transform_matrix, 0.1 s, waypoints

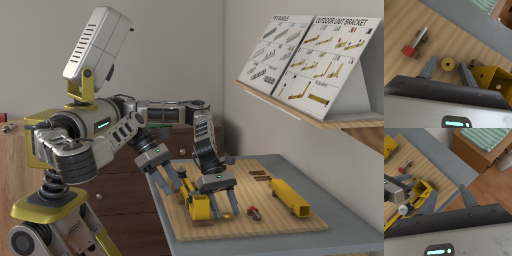R 398 -174 946, 60 -8 -80, -14 -99 0, 56. L 520 -39 834, 42 -41 -81, -70 -72 0, 54. Base. Camera 861 -1573 1431, -27 94 -21, 96 28 -1
right matrix: 0.790 -0.140 0.596 0.398 -0.113 -0.990 -0.083 -0.174 0.602 -0.002 -0.798 0.946; gripper: 0.056
left matrix: 0.579 -0.699 0.421 0.520 -0.566 -0.716 -0.409 -0.039 0.587 -0.001 -0.809 0.834; gripper: 0.054
base: 0.000 0.000 0.000

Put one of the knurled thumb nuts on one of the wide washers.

right matrix: 0.792 -0.131 0.596 0.398 -0.106 -0.991 -0.078 -0.174 0.601 -0.001 -0.799 0.945
left matrix: 0.577 -0.701 0.420 0.520 -0.568 -0.713 -0.411 -0.038 0.588 -0.001 -0.809 0.834; gripper: 0.014
